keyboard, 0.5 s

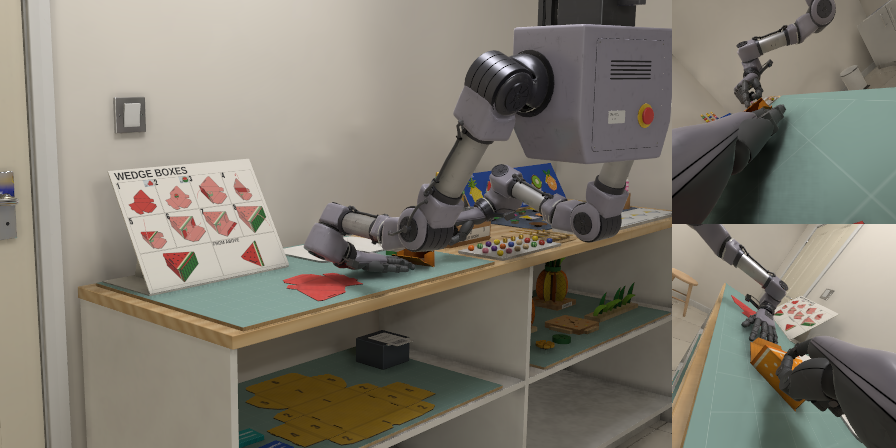R 290 460 2296, -38 92 -10, -89 -39 -24, 0, tips 33 78 95, 27 112 121, 5 40 64, -11 37 59, -27 36 54. L 117 534 2142, 30 93 22, -75 37 -54, 29, tips 56 -104 74, 30 -143 97, 5 -153 102, -20 -145 98, -44 -122 85. Base. Camera 1297, 0 17 99, 100 0 0

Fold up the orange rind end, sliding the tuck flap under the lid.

L> d10 r6 w14 x1 middle 0 1 2
